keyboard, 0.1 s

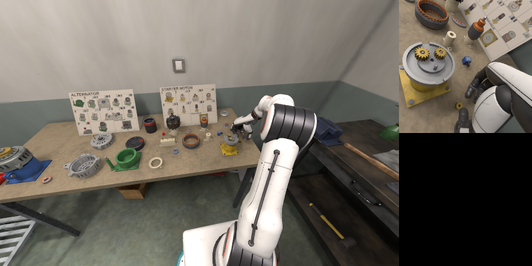R 282 624 663, 12 98 -13, -70 18 69, 13, tips 24 42 155, 25 91 157, 9 62 105, -14 57 94, -31 55 85. Base. Camera 655, 0 66 75, 100 0 0

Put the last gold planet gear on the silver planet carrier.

> f3 z4
